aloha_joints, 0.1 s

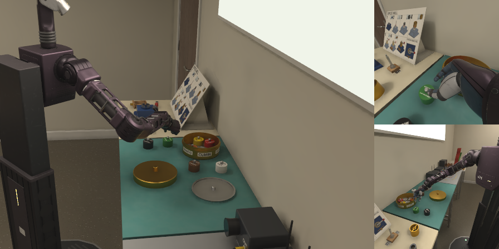R joints 3 59 -21 102 46 -29 67, 491 -277 101, 28 60 -75, 91 -42 0, 12, tips 13 22 105, 13 57 105, 5 36 62, -9 34 55, -18 33 50. Torso joints 820. Base. Camera -813 -1424 883, 72 57 -40, 64 -77 5
[0.045, 1.021, -0.364, 1.789, 0.798, -0.512, 1.167, 0.15, 0.013, 0.022, 0.105, 0.013, 0.057, 0.105, 0.005, 0.036, 0.062, -0.009, 0.034, 0.055, -0.018, 0.033, 0.050, 0.820, 0.000, 0.000, 0.000]

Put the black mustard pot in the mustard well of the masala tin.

[-0.015, 1.081, -0.417, 1.885, 0.859, -0.434, 1.094, 0.16, 0.013, 0.021, 0.105, 0.012, 0.057, 0.105, 0.005, 0.037, 0.062, -0.009, 0.034, 0.055, -0.018, 0.033, 0.050, 0.819, 0.000, 0.000, 0.000]
